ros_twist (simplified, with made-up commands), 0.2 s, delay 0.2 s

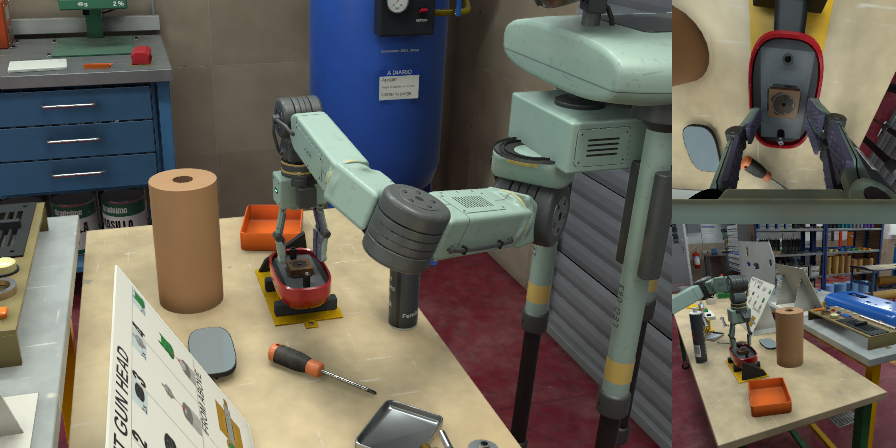R 586 -144 106, 0 0 -100, -100 -10 0, 57. Base. Camera 829 1077 690, -22 -89 -39, -97 24 1

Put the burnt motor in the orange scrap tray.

twist: {linear: {x: 0.003, y: -0.004, z: 0.000}, angular: {x: -0.05, y: -0.03, z: -0.05}}
gripper: {position: 0.057}
cmd_vel: {linear: {x: 0.000, y: 0.000}, angular: {z: 0.00}}
